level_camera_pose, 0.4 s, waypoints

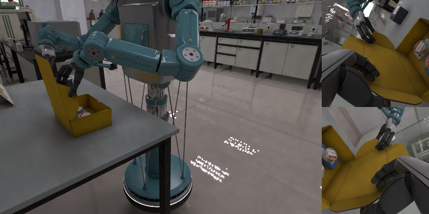R -503 244 907, -15 91 -39, 53 -26 -81, 47, tips 14 15 124, 21 77 125, 5 77 125. L -335 243 708, -41 91 -9, 71 26 -66, 47, tips 14 -16 125, 21 -78 126, 5 -77 126. Base. Camera 1247, 0 41 91, 100 1 0
R374561477485591461553474419047t500500500i500500500m500500500 L416561427459591491571526434047t500500500i500500500m500500500 B500500500

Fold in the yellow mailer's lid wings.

R379560475478588459523463410047t504501501i500499500m499500500 L415559432455588485585537462047t503500500m499499499
